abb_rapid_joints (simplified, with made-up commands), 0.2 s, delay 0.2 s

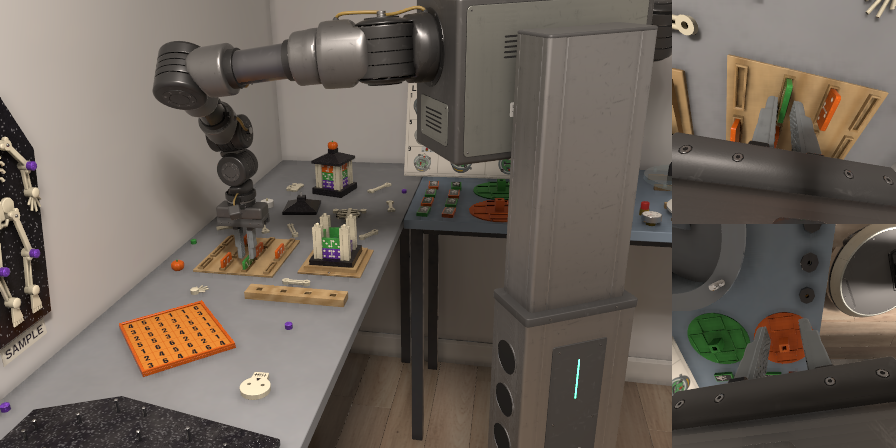R joints 102 48 -119 114 -68 -1 81, 463 -340 190, 0 0 -100, -95 30 0, 34. L joints 84 64 -125 98 -50 -8 -88, 405 492 44, 0 0 -100, 50 87 0, 16. Torso joints 834. Base. Camera -998 624 655, 90 -22 -37, -26 -96 -5
T_ROB_R: MoveAbsJ [101.9,47.8,-119.0,113.8,-68.1,-0.7,81.2], v10, fine, tool0;
T_ROB_R: g_MoveTo 34.4;
T_ROB_L: MoveAbsJ [83.5,64.0,-124.6,98.5,-50.2,-8.3,-87.6], v10, fine, tool0;
T_ROB_L: g_MoveTo 16.2;
Set_torso [834.2];
Set_base [0.0,0.0,0.0];

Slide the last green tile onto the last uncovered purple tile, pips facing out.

T_ROB_R: MoveAbsJ [101.9,47.8,-119.0,113.9,-68.1,-0.6,81.2], v10, fine, tool0;
T_ROB_L: MoveAbsJ [78.9,63.5,-120.6,96.3,-49.9,-9.0,-89.0], v100, fine, tool0;
T_ROB_L: g_MoveTo 0.2;
Set_base [0.2,0.0,0.0];
